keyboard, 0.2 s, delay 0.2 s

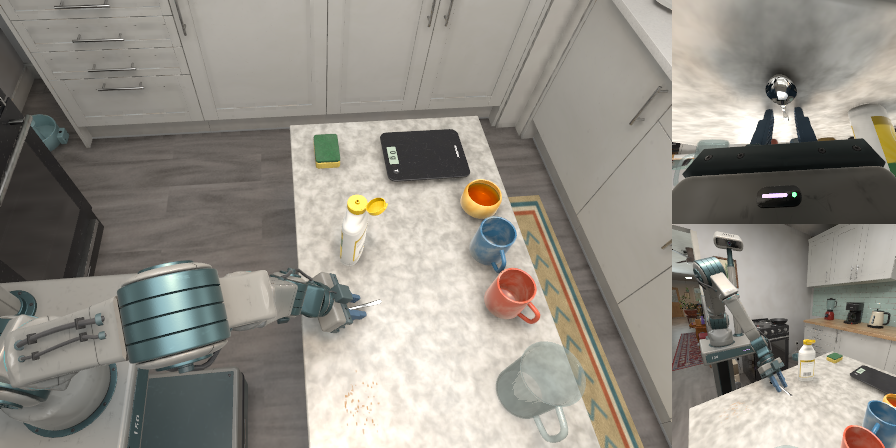R 70 918 373, 63 75 21, -31 0 95, 29. Camera 933, 2 84 54, 100 -3 0

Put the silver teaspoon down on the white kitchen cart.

> r2
